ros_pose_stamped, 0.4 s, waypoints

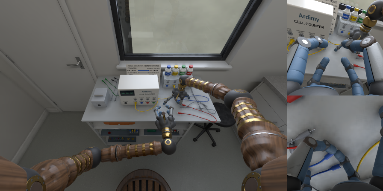R 792 -323 835, -1 0 -100, 97 26 -1, 0, tips 0 -9 162, 131 0 168, 0 9 162, -132 0 168. L 568 -148 1026, 97 -5 -26, 19 -52 83, 56, tips 0 38 179, 38 0 179, 0 -38 179, -38 0 179. Base. Head 0 50. Camera 114 -2 1742, 64 0 -77, 0 -100 0
right_pose: {position: {x: 0.7922, y: -0.3234, z: 0.8347}, orientation: {x: -0.610, y: -0.793, z: 0.001, w: 0.003}}
right_gripper: {position: 0.0000}
right_thumb: {thumb_x: 0.0000, thumb_y: -0.0086, thumb_z: 0.1624}
right_index: {index_x: 0.1306, index_y: 0.0001, index_z: 0.1685}
right_middle: {middle_x: 0.0001, middle_y: 0.0094, middle_z: 0.1625}
right_ring: {ring_x: -0.1320, ring_y: 0.0000, ring_z: 0.1677}
left_pose: {position: {x: 0.5683, y: -0.1482, z: 1.0259}, orientation: {x: 0.700, y: 0.373, z: 0.522, w: 0.315}}
left_gripper: {position: 0.0558}
left_thumb: {thumb_x: 0.0000, thumb_y: 0.0377, thumb_z: 0.1789}
left_index: {index_x: 0.0381, index_y: 0.0001, index_z: 0.1787}
left_middle: {middle_x: -0.0001, middle_y: -0.0378, middle_z: 0.1790}
left_ring: {ring_x: -0.0379, ring_y: -0.0002, ring_z: 0.1789}
base: {forward: 0.0000, left: 0.0000, turn_left: 0.000}
head: {pan: 0.001, tilt: 0.874}

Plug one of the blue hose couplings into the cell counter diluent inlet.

right_pose: {position: {x: 0.7925, y: -0.3232, z: 0.8536}, orientation: {x: -0.610, y: -0.793, z: 0.001, w: 0.003}}
right_gripper: {position: 0.0002}
right_thumb: {thumb_x: 0.0000, thumb_y: 0.0025, thumb_z: 0.1534}
right_index: {index_x: 0.1185, index_y: 0.0001, index_z: 0.1752}
right_middle: {middle_x: 0.0001, middle_y: -0.0076, middle_z: 0.1474}
right_ring: {ring_x: -0.1192, ring_y: 0.0000, ring_z: 0.1752}
left_pose: {position: {x: 0.5685, y: -0.1484, z: 1.0258}, orientation: {x: 0.700, y: 0.373, z: 0.522, w: 0.315}}
left_gripper: {position: 0.0557}
left_thumb: {thumb_x: 0.0000, thumb_y: 0.0379, thumb_z: 0.1789}
left_index: {index_x: 0.0380, index_y: 0.0003, index_z: 0.1786}
left_middle: {middle_x: -0.0001, middle_y: -0.0384, middle_z: 0.1790}
left_ring: {ring_x: -0.0379, ring_y: -0.0001, ring_z: 0.1786}
base: {forward: 0.0001, left: 0.0000, turn_left: 0.000}
